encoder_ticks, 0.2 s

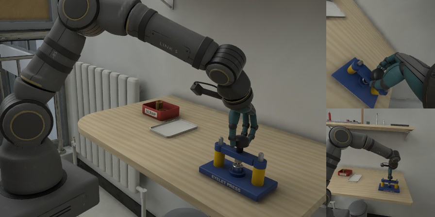R joints 23 26 -41 94 56 55 -81, 398 -350 959, -3 -1 -100, 99 -12 -3, 35, tips 13 11 105, 18 59 105, 3 60 106. Torso joints 494. Base. Camera -236 -632 1255, 73 60 -32, 64 -77 2
2314,2341,1586,3113,2684,2670,1130,35,13,11,105,18,59,105,3,60,106,494,0,0,2048

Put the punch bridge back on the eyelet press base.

2311,2332,1580,3103,2671,2682,1146,39,13,10,105,18,61,105,3,63,106,494,0,0,2048
